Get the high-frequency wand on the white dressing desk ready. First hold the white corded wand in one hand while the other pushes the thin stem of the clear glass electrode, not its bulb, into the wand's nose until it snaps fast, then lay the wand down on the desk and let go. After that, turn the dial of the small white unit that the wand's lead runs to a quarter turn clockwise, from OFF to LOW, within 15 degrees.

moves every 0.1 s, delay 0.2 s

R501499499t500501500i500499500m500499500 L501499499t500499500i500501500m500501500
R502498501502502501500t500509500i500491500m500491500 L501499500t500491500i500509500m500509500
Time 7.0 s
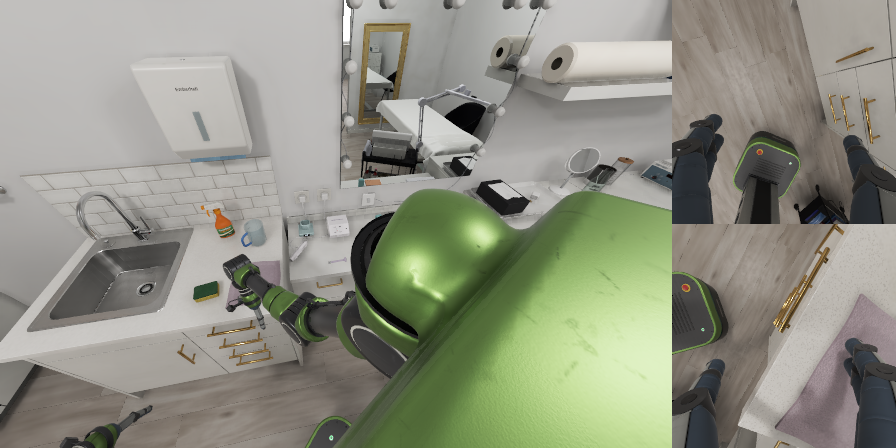C544 R416722356481598499428486569126t500425646i512574647m488574647e480647316 L355722260492599512522490597126t500575645i512426647m488426647e434659202

R505496503504505501500t500512500i500488500m500488500 L501498501t500488500i500512500m500512500
R510491507509513503500t500511500i500489500m500489500 L502495502501501500500t500489500i500511500m500511500
R516486511514521504500t500510499i500490499m500490499 L502492503502502500500t500489500i500511500m500511500
R523480517517530507500t500511500i500489500m500489500 L503489505503502500500t500489500i500511500m500511500
R529475522517537509500t500511500i500489500m500489500 L503487507504503500500t500489500i500511500m500511500
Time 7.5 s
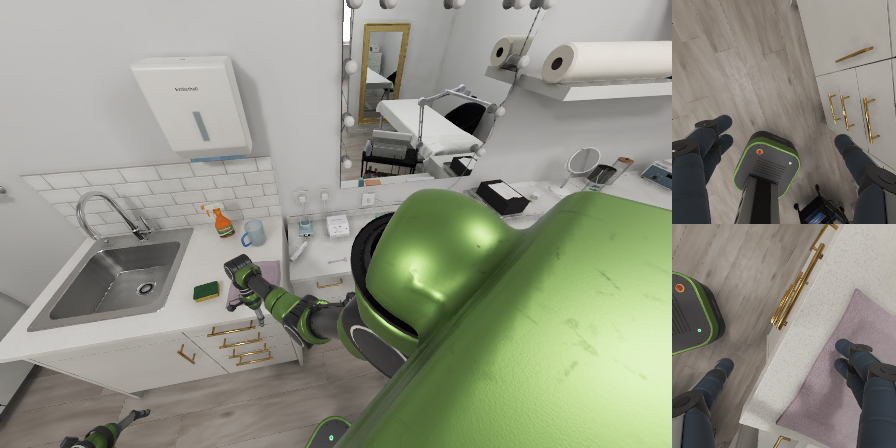C544 R417721357479598504432483572108t500437646i512562647m488562647e483649314 L355722261492599512522490597109t500564646i512438647m488438647e434659202

R533477526513542512500t500512500i500488500m500488500 L504484510505504499500t500489500i500511500m500511500
R536483530508545514500t500511500i500489500m500489500 L504481513507504499500t500489500i500511500m500511500
R537493533504546516500t500511500i500489500m500489500 L505481516508505499500t500489500i500511500m500511500
R539502535501545517500t500511500i500488500m500488500 L506482520510506499500t500489500i500511500m500511500
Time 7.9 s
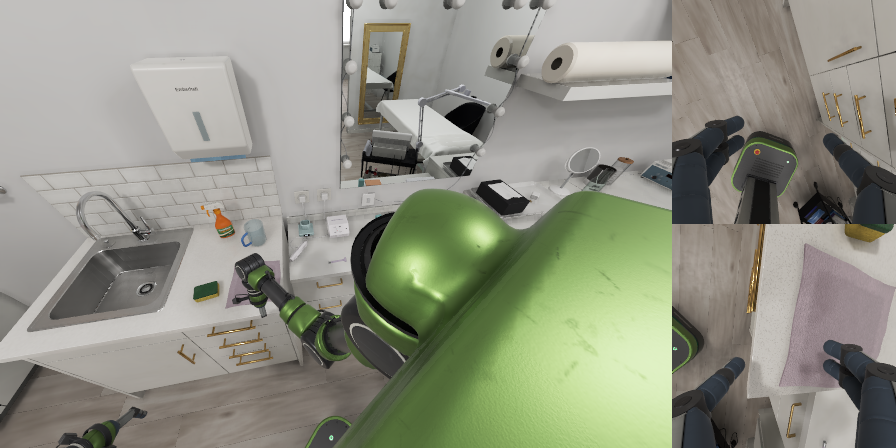C544 R424714365478593530465464586082t500450646i512549647m488549647e496656306 L355718263493598517525486596083t500551646i512451647m488451647e434659202

R540507536499545518500t500512500i500488500m500488500 L506485523511508500500t500489500i500512500m500512500
R540509536498545519500t500512500i500488500m500488500 L507488526513508500500t500488500i500512500m500512500
R540510537497545520500t500512500i500488500m500488500 L508493527514509500500t500488500i500512500m500512500
R540510536496544520500t500505499i500496499m500496499 L509496528514508499500t500498499i500502499m500502499
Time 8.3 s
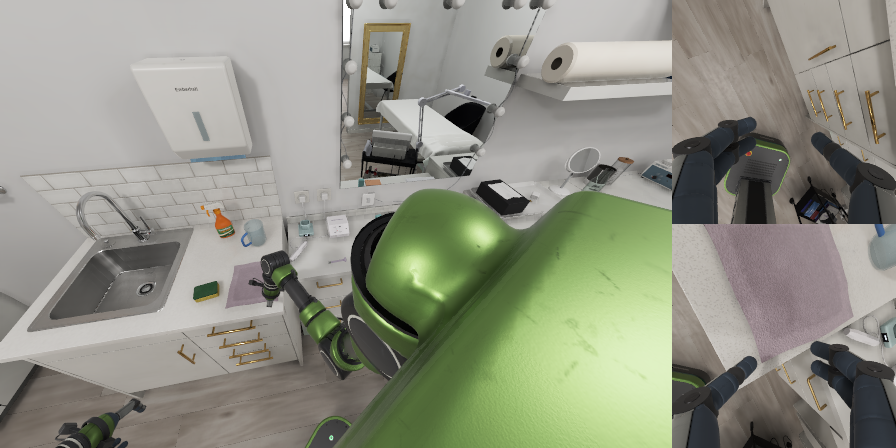C544 R436714376480588543519460590055t500463646i512535647m488535647e506660301 L357712270495596527531476592056t500537646i512464647m488464647e433658203

R541510537495544520500t500515495i500488497m500488497 L509497529514508500500t500489497i500509498m500509498
R540510537494544520500t500503499i500498499m500498499 L508498529514508500500t500495500i500505500m500505500
R540510537493544520500t500513497i500490498m500490498 L508498529514508500500
R540510537493544520500t500497502i500500501m500500501 L508499529515508500500t500498500i500502500m500502500
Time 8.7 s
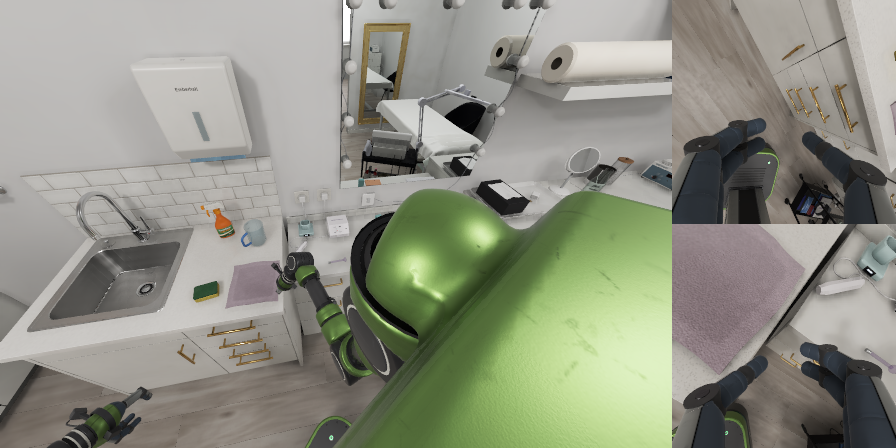C544 R449717389484586548568474569032t500476644i512524646m488524646e512661299 L359711279499591541539462584037t500527645i512473646m488473646e431657205

R540510537493544519500t500506498i500494499m500494499 L509499529515508501500t500485495i500512497m500512497
R540510537494544519500t500494503i500503502m500503502 L508499529515508501500t500499500i500501500m500501500
R540510537494545519500t500496502 L509499529514508501500t500503501
R540510537494545518500 L508498529514507502500
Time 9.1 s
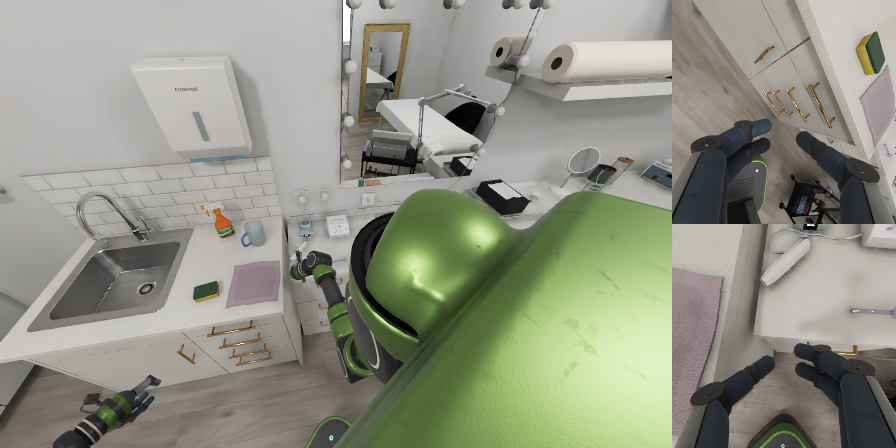C544 R462721401489587547596497528020t500482644i512519645m488519645e515661299 L362710290503583556547450573022t500519644i512480646m488480646e428656207

R540510537494545518500 L508498528514507502500t500504501
R539509538494545517500 L508498527513506502500
R540509538494545517500 L507499524512506502500
R540509538495546516500 L506499521510505501500
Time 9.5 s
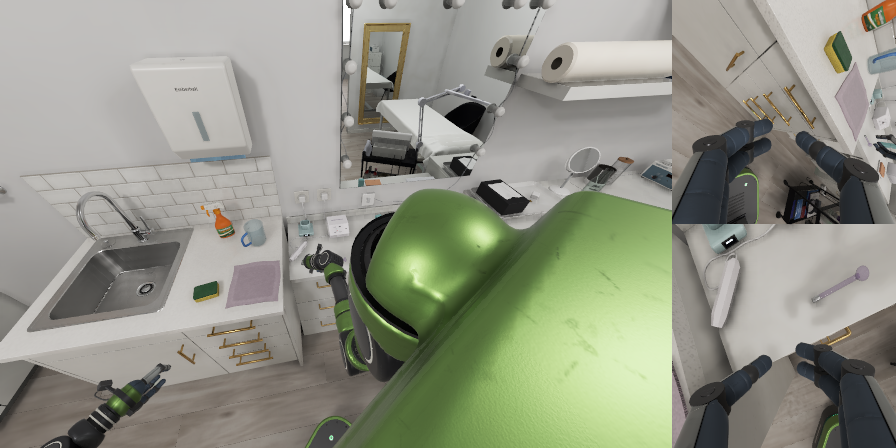C544 R475724414494589544596518477026t500478646i512521647m488521647e516661303 L364710300507573568554440560026t500522645i512479646m488479646e423653211

R538509536495544515500 L505499517509504501500
R536508534496542513500 L505499513507503501500
R529506528497534511500 L503498509505503501500
R521503521499525508500 L503499506504502501500
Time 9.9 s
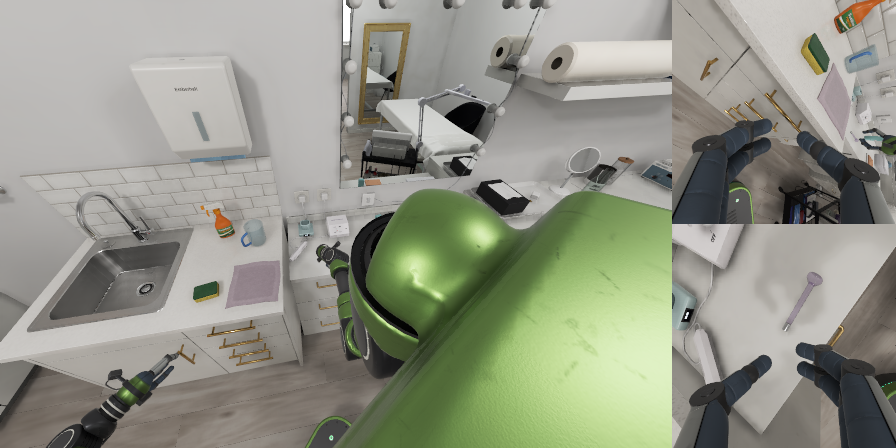C544 R488728426499592539567530432026t500478646i512521647m488521647e516658310 L366710307510565576558435548027t500523645i512479646m488479646e418650216

R513501512500516505500
R506500505500508502500
hold
hold
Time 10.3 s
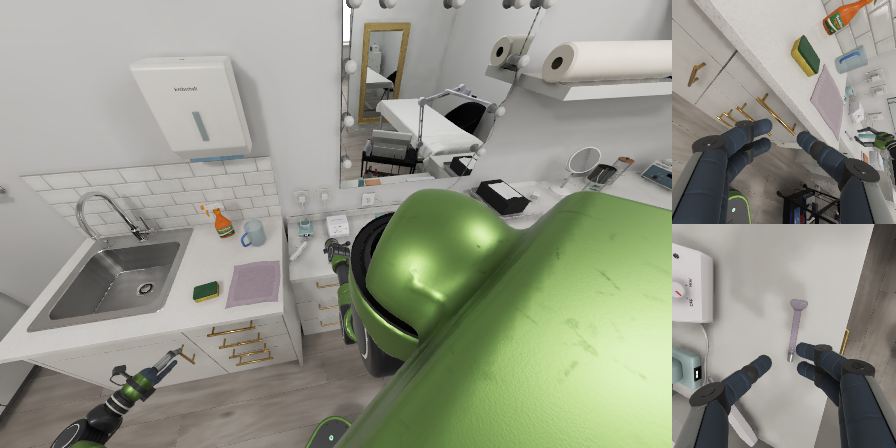C544 R496730434501593537538533414026t500478646i512521647m488521647e516656318 L367709310511561578560433544027t500523645i512479646m488479646e416647218

hold
hold
hold
hold
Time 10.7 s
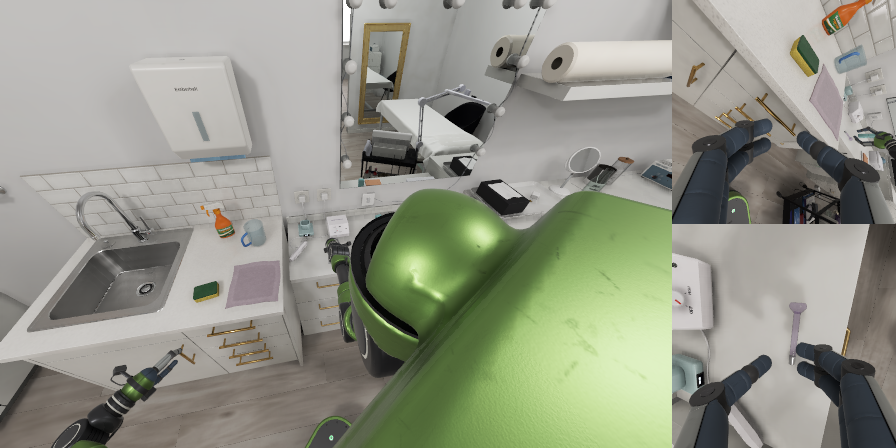C544 R496730435502593536536533413026t500478646i512521647m488521647e515655318 L367709311511561579560433543027t500523645i512479646m488479646e416647218

R501498498 L501498498
L501498497
hold
R501498498
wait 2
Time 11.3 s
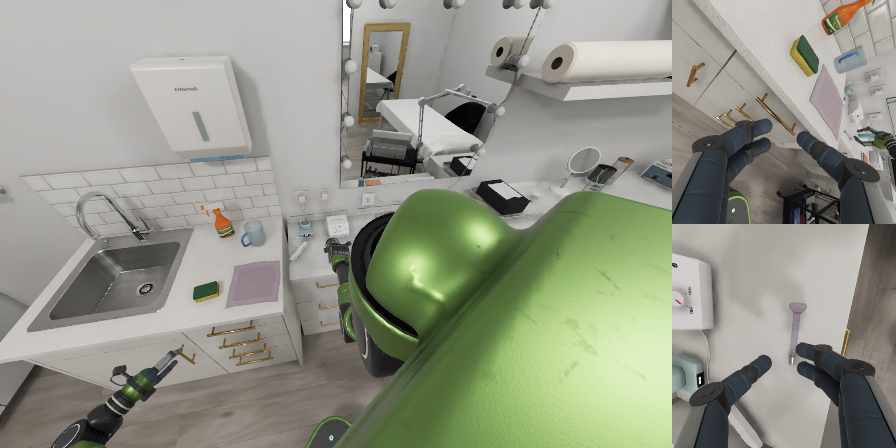C544 R496730435502593536536533413026t500478646i512521647m488521647e516656318 L367709310511561579560433543027t500523645i512479646m488479646e416648218

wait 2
L501498499
Re500504500 Le500504500
Re500507499 Le502508499
R500498499e500511498 Le503512498
Re500513497 Le504515498
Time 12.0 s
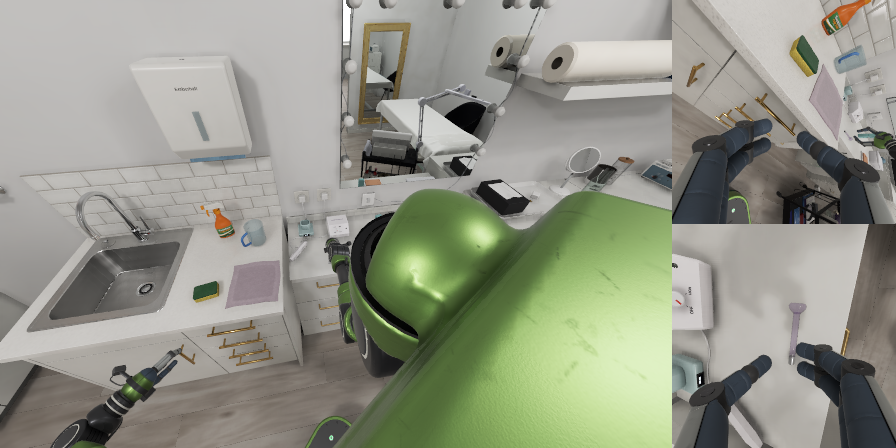C544 R497730435502593536536533413026t500478646i512521647m488521647e516655318 L367708310511561579560433543027t500523645i512479646m488479646e416648218

Re500515497 Le504517497
R501498498e500517496 Le505519497
Re500519496 Le505522497
Re500522496 Le505524496
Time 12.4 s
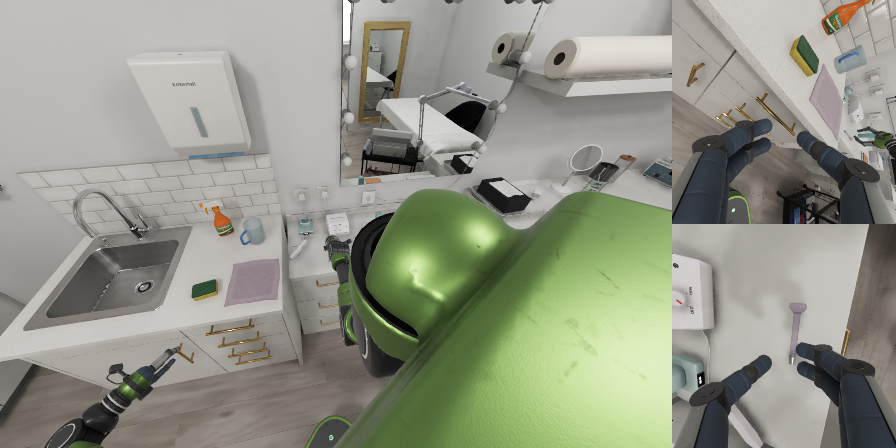C544 R496726435502593536536533413026t500478646i512521647m488521647e516656317 L367705310511561579560433543027t500523645i512479646m488479646e418649216

Re500523497 Le505526497
Re500525497 Le505527497
Re500526498 Le504528497
Re500527498 L500498499e504529497
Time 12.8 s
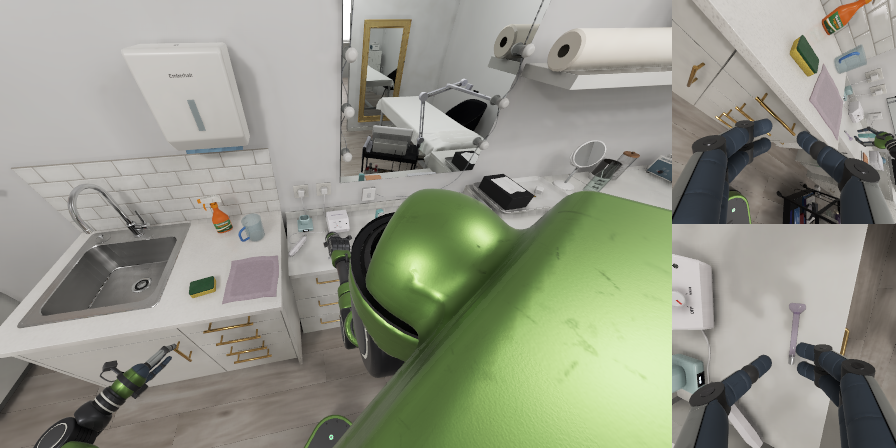C544 R497719435502593536536533413026t500478646i512521647m488521647e516656315 L367698310511561579560433544027t500523645i512479646m488479646e421650215

Re500528499 Le503529498
Re500528499 Le503529498
Re500527500 Le502529499
Re499527501 Le501528499
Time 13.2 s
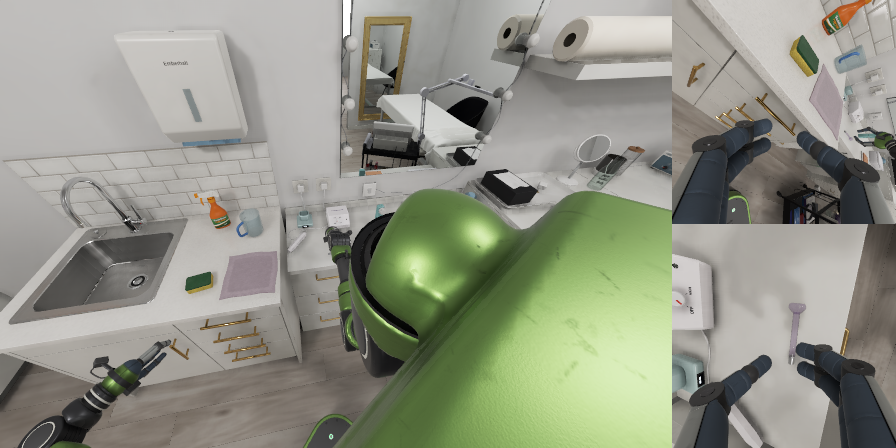C544 R497712435502593536536533413026t500478646i512521647m488521647e516657314 L367691310511561579560433544027t500523645i512479646m488479646e423652214

Re499527502 Le500527500
Re499526503 Le500527500
Re499526503 Le499527500
Re499526504 Le499527501
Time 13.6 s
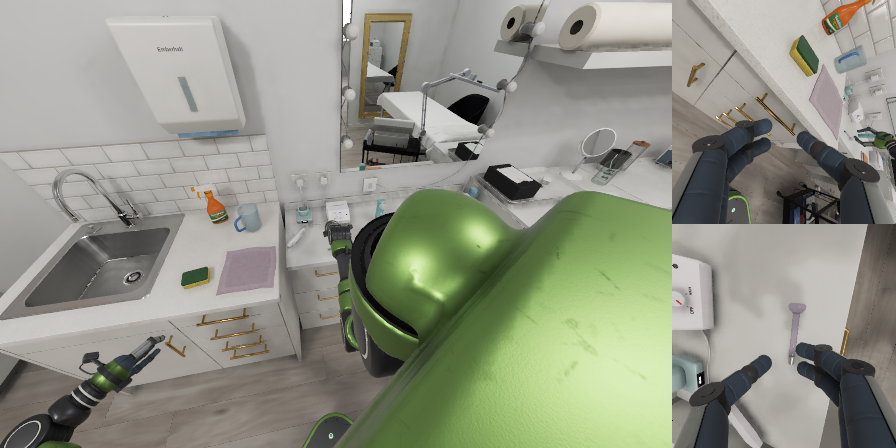C544 R497702435502593536536533413026t500478646i512521647m488521647e516656313 L367681310511561579560433544027t500523645i512479646m488479646e424652213

Re499526504 Le498527501
Re499526505 Le497526501
Re499525505 Le497526502
Re499525506 Le496525502
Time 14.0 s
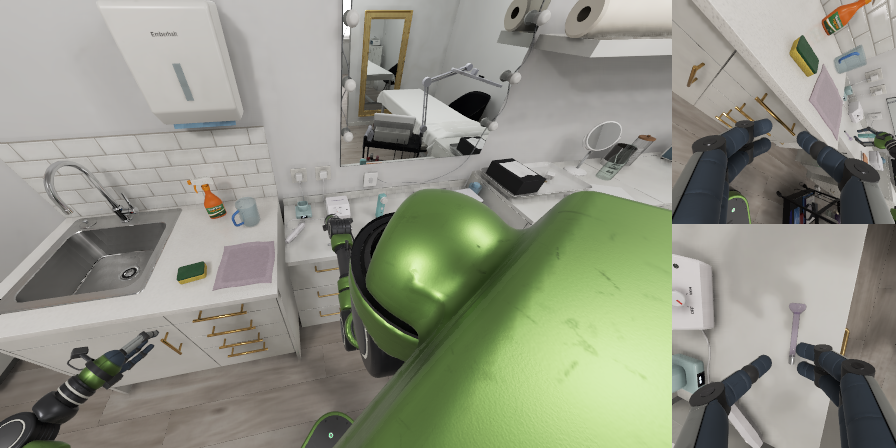C544 R497693435502593536536533413026t500478646i512521647m488521647e516656314 L367672310511561579560433544027t500523645i512479646m488479646e424652213

Re498525507 Le496525502
Re498525507 Le496525503
R500499499e498525508 Le495525503
Re498524509 L501500498e495525503
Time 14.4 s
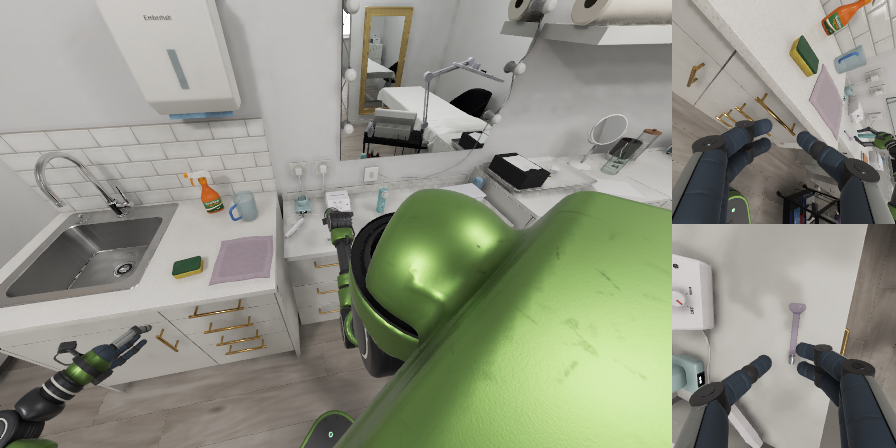C544 R497684435502593536536533413026t500478646i512521647m488521647e516656315 L367663311511561579560433544027t500523645i512479646m488479646e423652213

Re498524509 L501500498e494524503
Re498521508 Le495520503
Re498517507 Le495517503
Re499513506 Le495513503
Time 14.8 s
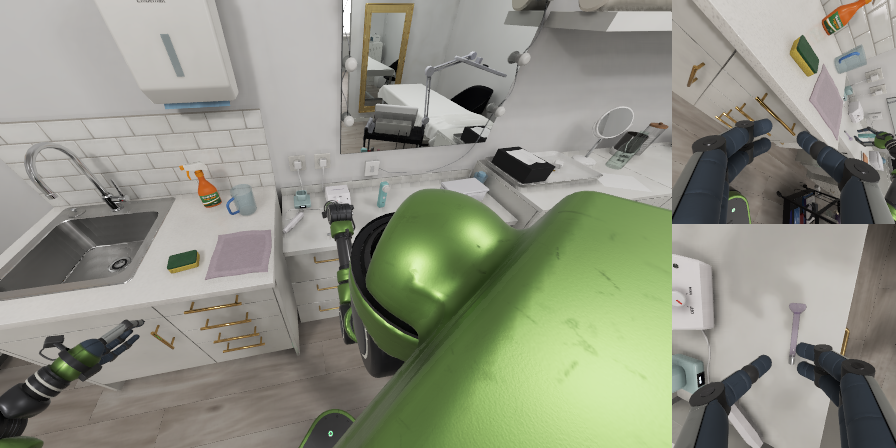C544 R496675435502593536536533413026t500478646i512521647m488521647e516655318 L367654310511561579560433544027t500523645i512479646m488479646e422651214

Re499511505 Le496511503
R501500499e499509505 Le496509502
Re499507504
L500500499
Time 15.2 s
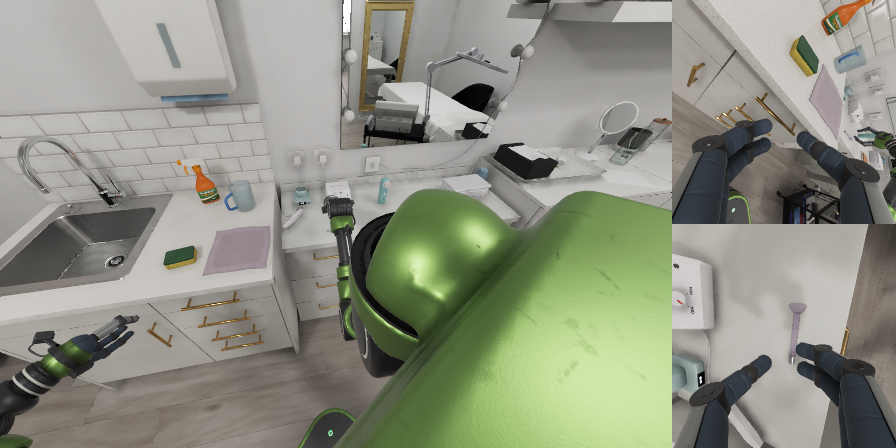C544 R496669435502593536536533413026t500478646i512521647m488521647e515655319 L367648310511561579560433544027t500523645i512479646m488479646e421651215

hold
R500499498
hold
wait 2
R500500499498500500500
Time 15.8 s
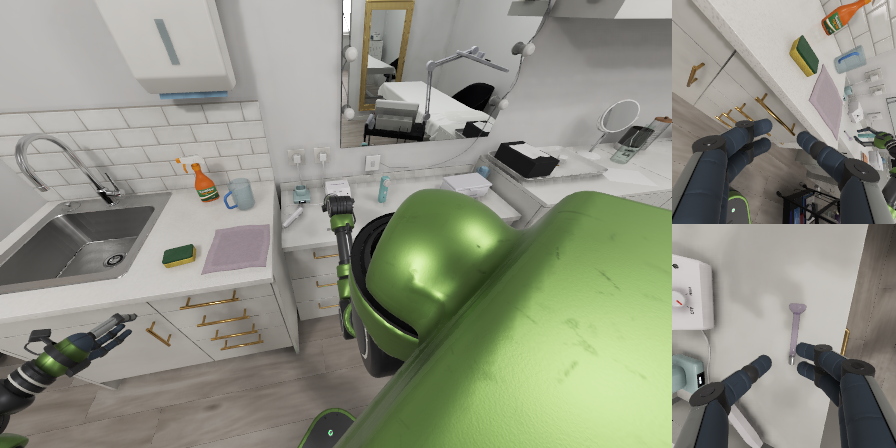C544 R497668435502593536536533413026t500478646i512521647m488521647e515655320 L367647310511561579560433543027t500523645i512479646m488479646e420651215

R500501500496500499500
R500503502491501499500
R500504504487501498500
R500506505483501497500
R501508505480501497500
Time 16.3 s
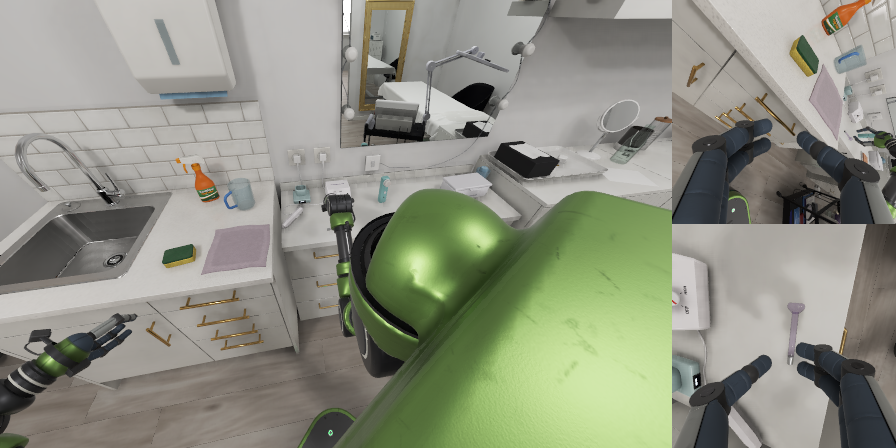C544 R496669435502595532536529411026t500478646i512521647m488521647e515654322 L367647310511561579560433543027t500523645i512479646m488479646e420651215

R501513504481501497500
R501517504483501498500
R501522502489500498500
R501523501
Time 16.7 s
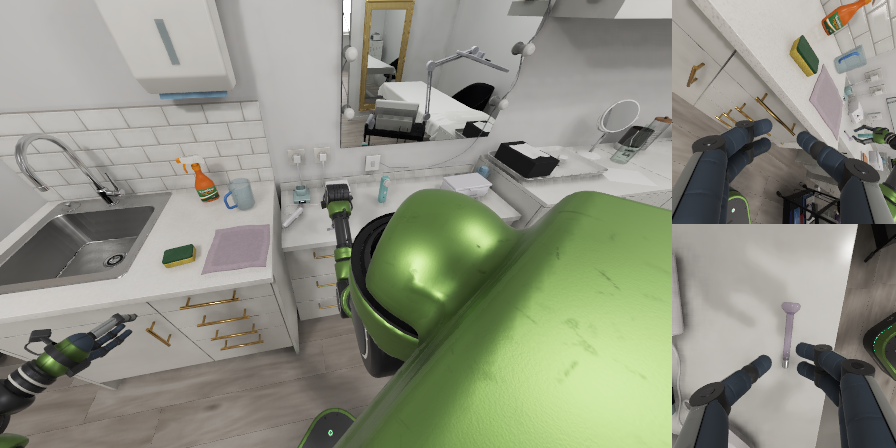C544 R497672436506599512535510407026t500478646i512521647m488521647e513648333 L367647310511561579560433543027t500523645i512479646m488479646e420651215

R501521499
R501515499
hold
R500503499
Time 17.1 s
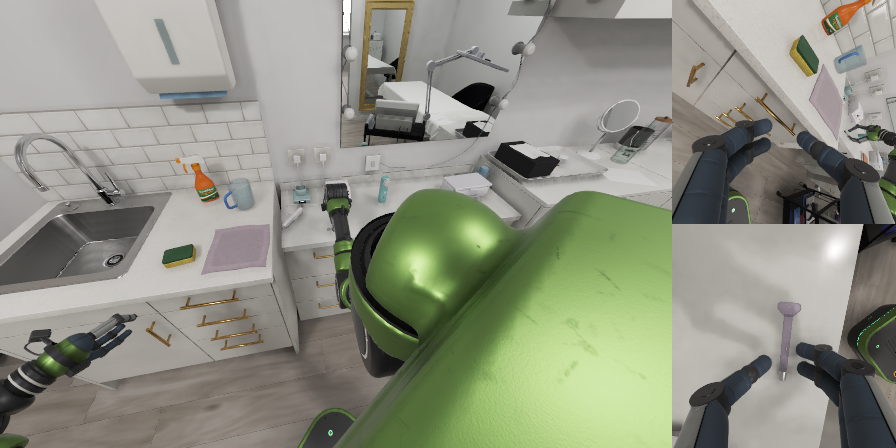C544 R497679437508600503535500406026t500478646i512521647m488521647e513645336 L367647310511561579560433543027t500523645i512479646m488479646e420651215

hold
hold
hold
Rt500505500i500494500m500494500
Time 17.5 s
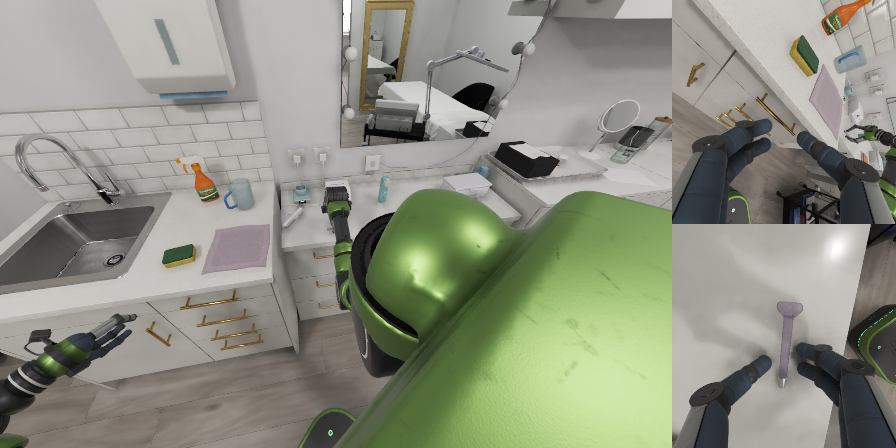C544 R497682437508600503535500406027t500478646i512521647m488521647e513646336 L367647310511561579560433543027t500523645i512479646m488479646e420651215

hold
Rt500506500i500494500m500494500
Rt500505500i500494500m500494500
Rt500505500i500494500m500494500
Rt500505500i500494500m500494500
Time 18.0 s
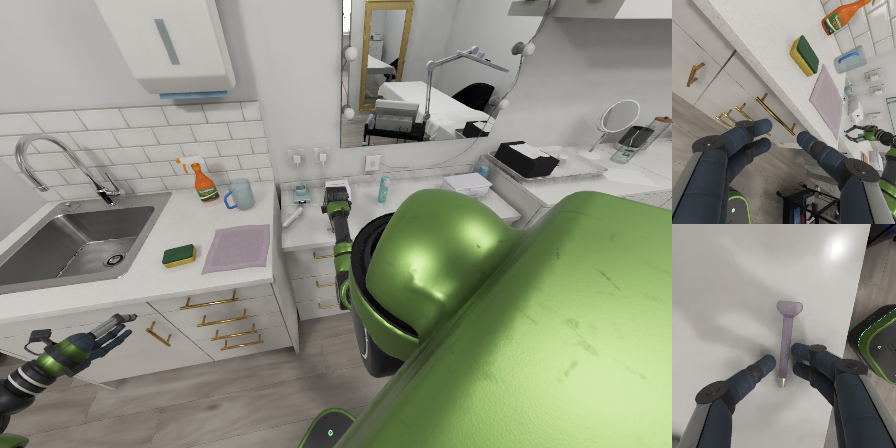C544 R497682437508600503535500406015t500483646i512515647m488516647e513646336 L367647310511561579560433543027t500523645i512479646m488479646e420651215

Rt500506500i500494500m500494500
Rt500500499i500499499m500494499
Rm500494499
Rt500509496i500491496m500495497
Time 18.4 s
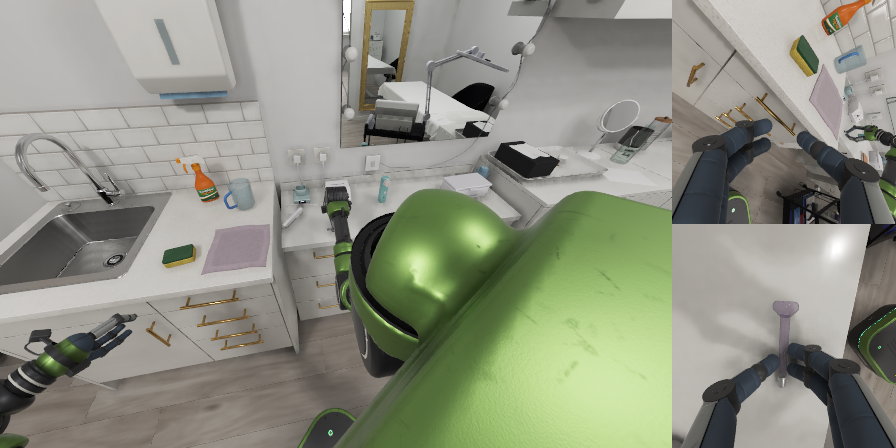C544 R497682437508600503535500406007t500487646i512512648m488510647e513646336 L367647310511561579560433543027t500523645i512479646m488479646e420651215

Rt500518493i500486495m500492496
Rt500523490i500483493m500488494
Rt500520490m500486493
Rt500518491m500485493
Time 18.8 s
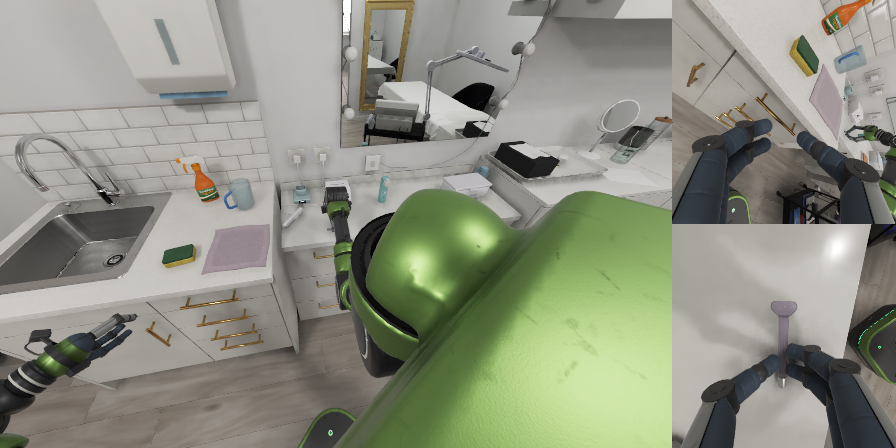C544 R497682437508600503535500406004t500489645i512511647m488508647e513646336 L367647310511561579560433543027t500523645i512479646m488479646e420651215

hold
Ri500483493
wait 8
R501496499
R501490499500498501500
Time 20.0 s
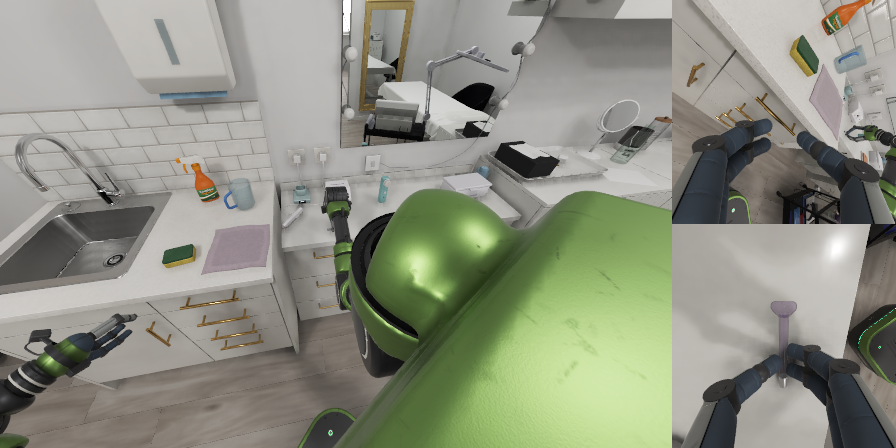C544 R497682437508600503535500406003t500489645i512511647m488508647e513646336 L367647310511561579560433543027t500523645i512479646m488479646e420651215

R500478499501495502500
R498464498502490503500
R488455494504485504500
R474453489505479505500
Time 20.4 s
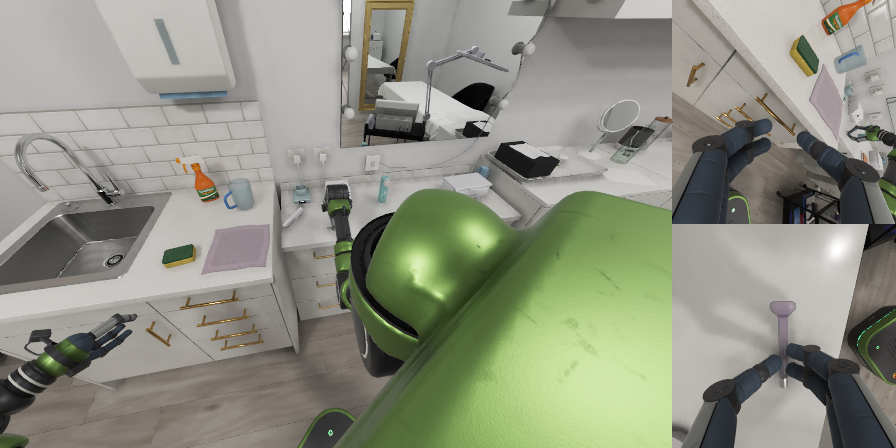C544 R497678437507600503538501408003t500489645i512510647m488508647e513645336 L367647310511561579560433543027t500523645i512479646m488479646e420651215

R459457483506475507500
R448462479506472507500
R443465477506470508500
R441467476506470508500
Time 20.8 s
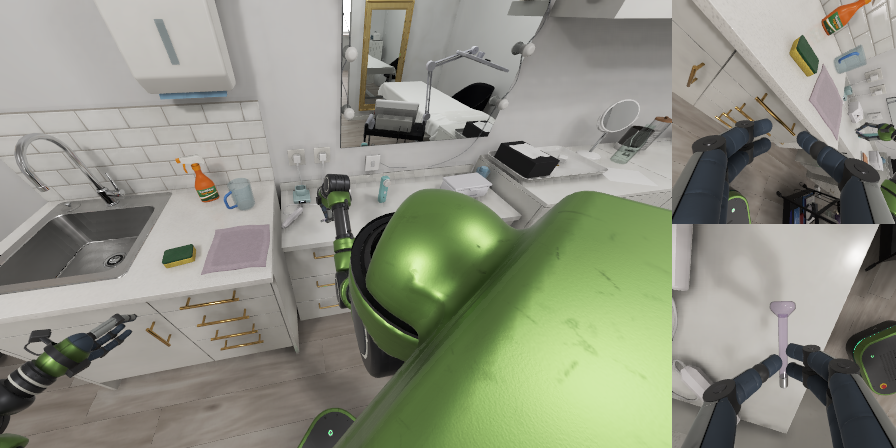C544 R488664434499600510558508419003t500489645i512510647m488508647e512645337 L367647310511561579560433543027t500523645i512479646m488479646e420651215

R440467476506470508500 L501499500
R440467476506470508500 L501497504
R440467476507469509500 L501495509
R440469475506469509500 L501493515499500500500
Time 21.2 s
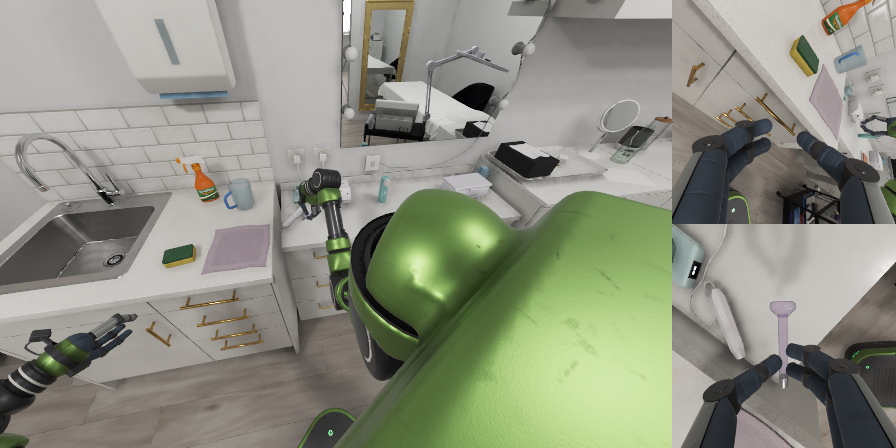C544 R468653427487598514580519444003t500489645i512510647m488508647e509645336 L367647311511561579560433543027t500523645i512479646m488479646e420651215

R440472474506469509500 L501491523
R439475472507468509500t500517492i500483492m500484492 L501488530499499501500
R439482469507467509500 L502486537498499501500
R439488465507466509500 L502483542
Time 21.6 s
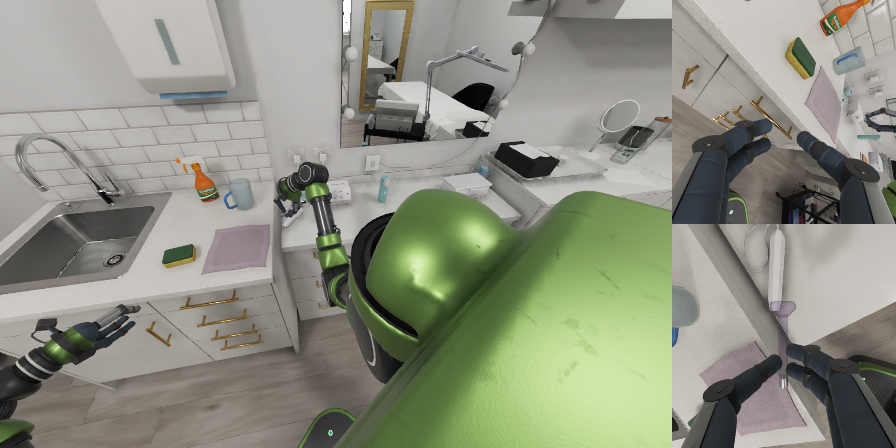C544 R448643419473595514592530476003t500489645i512510647m488508647e504643338 L367645316511561578560433544027t500523645i512479646m488479646e419649218

R439493463507466509500 L503483544498499501500
R440496461507466510500 L502482545
R440499461507466510500 L502482545498499501500
R440499461507465510500 L502482545499499501500
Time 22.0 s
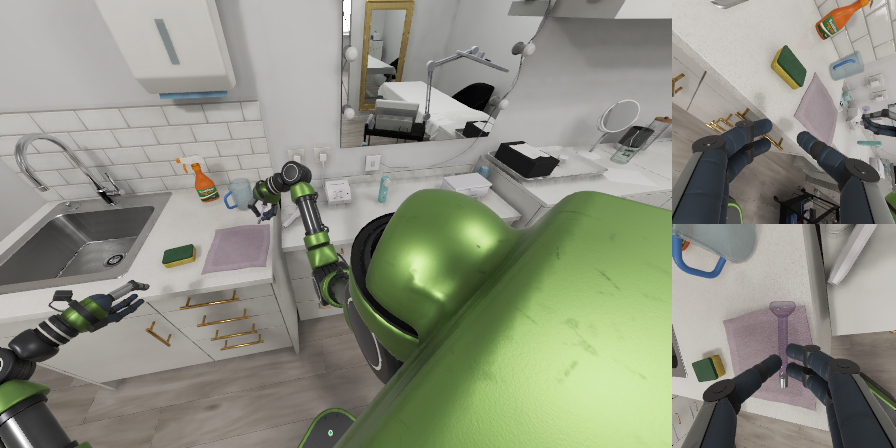C544 R428640408459591509591539515003t500489645i512510647m488508646e498641338 L368640330510563577560435546027t500523645i512479646m488479646e416644226

R440499461507465510500 L503482545498498502500
R440499460507465510500 L503482545
R440499460507465509500 L502482545
R440499460508465509500 L502482543499499501500
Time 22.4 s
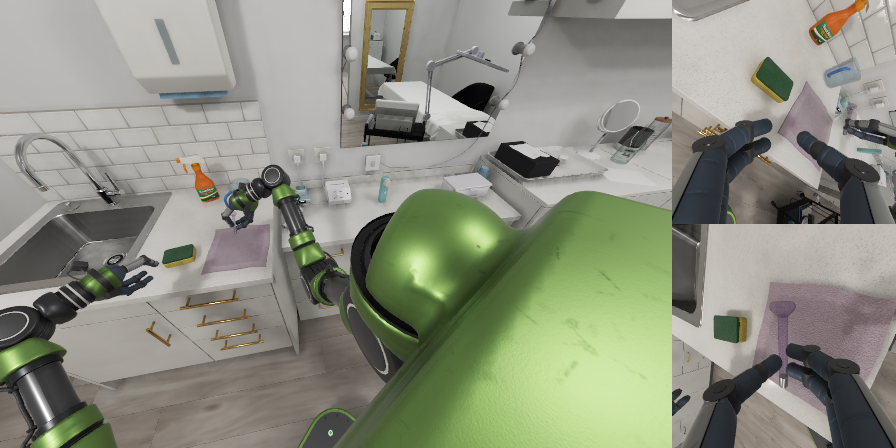C544 R408640395448586497573546551003t500489645i512510647m488508646e490638338 L368635345508565575561437548027t500523645i512479646m488479646e412637236

R441498462507467509500 L502484538498499501500
R445498464507469509500 L502487532
R454498469505474507500 L502489524499499501500
R466498476504480506500 L502492517
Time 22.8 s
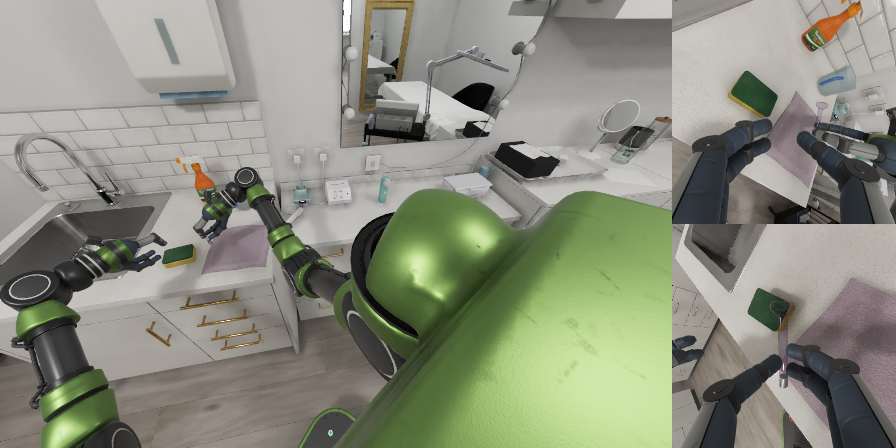C544 R388640382444581483543546578003t500489645i512510647m488508646e479630339 L369630360507567574561438550027t500523645i512479646m488479646e410627245

R479498484503487504500 L501494510
R490499491
hold
hold
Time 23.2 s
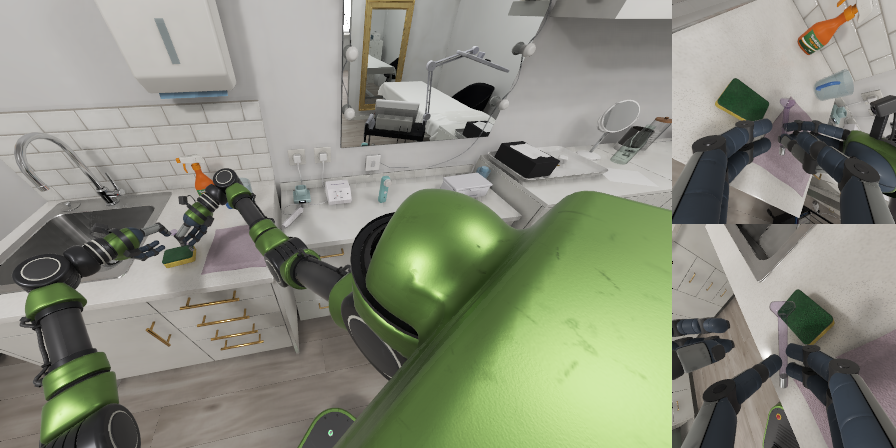C544 R377640375444578474522544587003t500489645i512510647m488508646e470621341 L369627366506567574561439551027t500523645i512479646m488479646e410621250

hold
L501503502
L500507507499501499500
L500514514498502499500
L500518519497502498500
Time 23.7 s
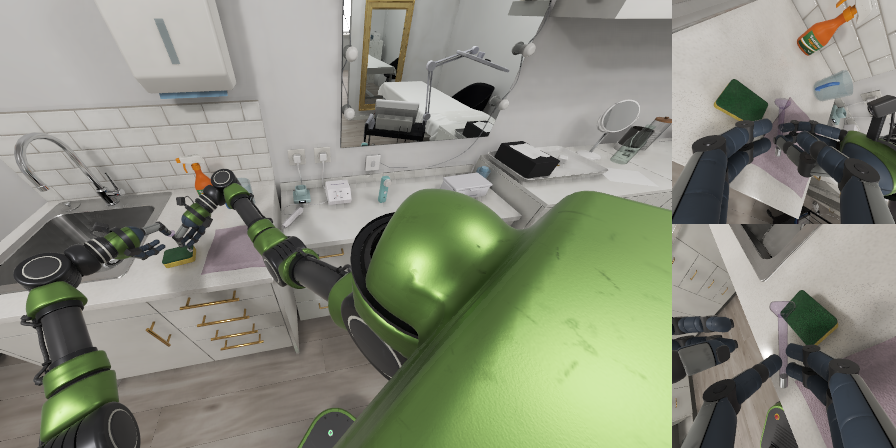C544 R377640374444578474521544587003t500489645i512510647m488508646e469620341 L369628366506567574561439551027t500523645i512479646m488479646e409620251

L501519518
L501516515
L502512511
L502509508
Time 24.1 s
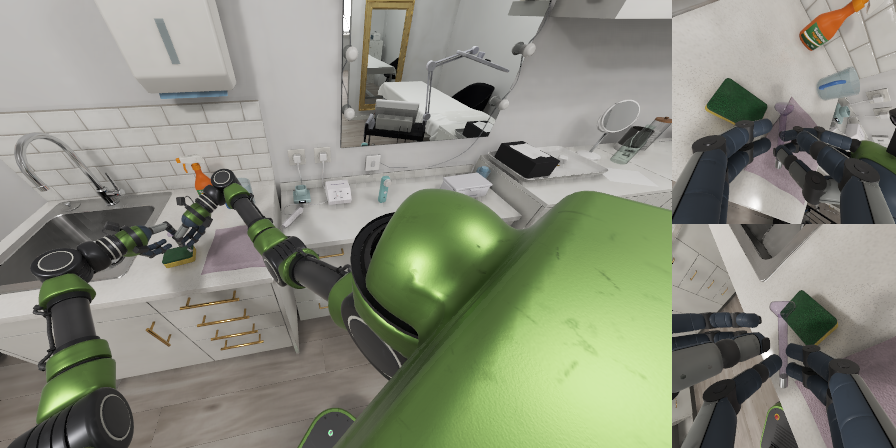C544 R377640374444578474521544587003t500489645i512510647m488508646e469620341 L369633372509569572560439551027t500523645i512479646m488479646e408613255

hold
hold
hold
hold
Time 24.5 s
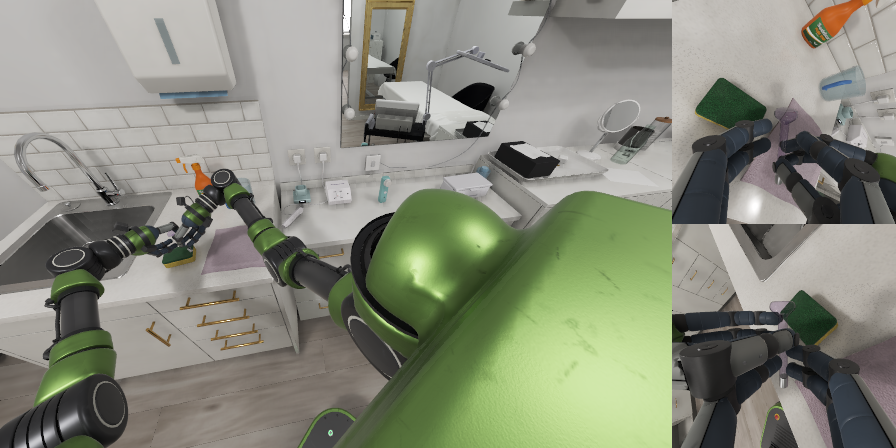C544 R377640374444578474521544587003t500489645i512510647m488508646e469620341 L369637376509569572560439551027t500523645i512479646m488479646e407608258

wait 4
Rt500516493m500483491
hold
hold
Lt500495500i500505500m500505500
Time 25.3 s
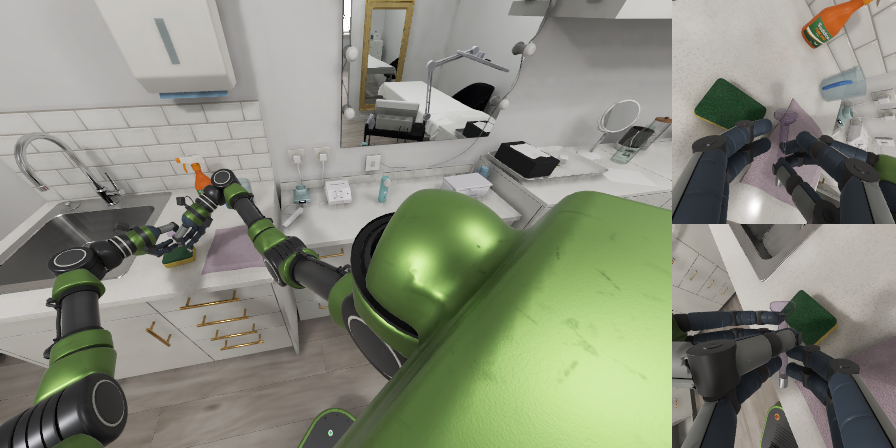C544 R377640374444578474521544587003t500489645i512510647m488508646e469620341 L369637376509569572560439552027t500523645i512479646m488479646e407608258

hold
Lt500495500i500505500m500505500
Lt500495500i500505500m500505500
Lt500495500i500505500m500505500
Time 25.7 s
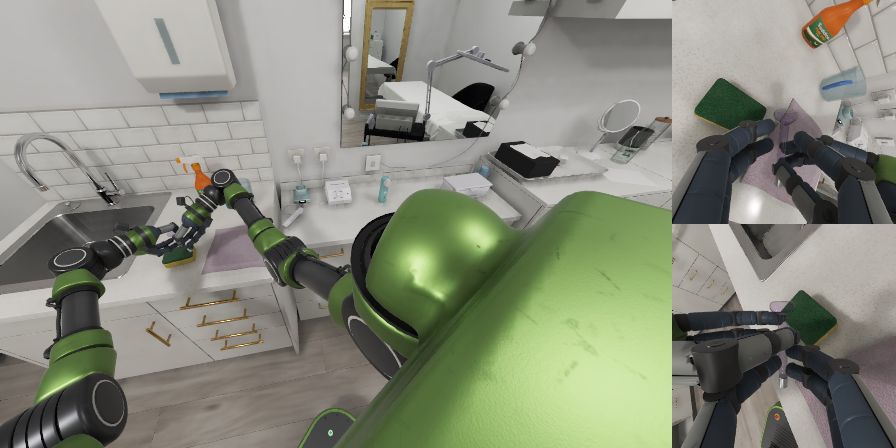C544 R377640374444578474521544587003t500489645i512510647m488508646e469620341 L369637376509569572560439552019t500519645i512483646m488483646e407608258

Lt500495500i500505500m500505500
Lt500495500i500505500m500505500
Lt500495500i500505500m500505500
Lt500497499i500503499m500503499
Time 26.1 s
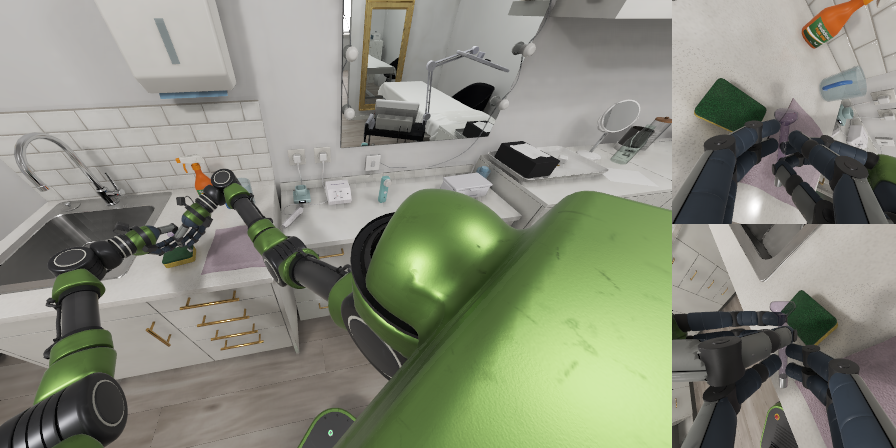C544 R377640374444578474521544587003t500489645i512510647m488508646e469620341 L369637376509569572560439552008t500513645i512488647m488488647e407608258

Lt500490495i500508496m500508496
Lt500484491i500513494m500513494
Lt500482490i500514493m500514493
Li500515493m500515493
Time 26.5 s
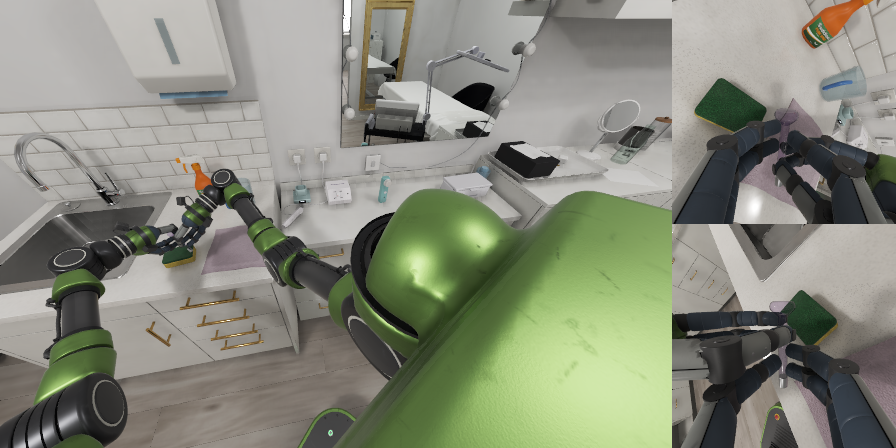C544 R377640374444578474521544587003t500489645i512510647m488508646e469620341 L369637376509569572560439552005t500511645i512489647m488489647e407608258

Lt500483492
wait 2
Rt500509497i500492497m500492497
Rt500499500i500499500m500499500
Rt500499500i500501500m500501500
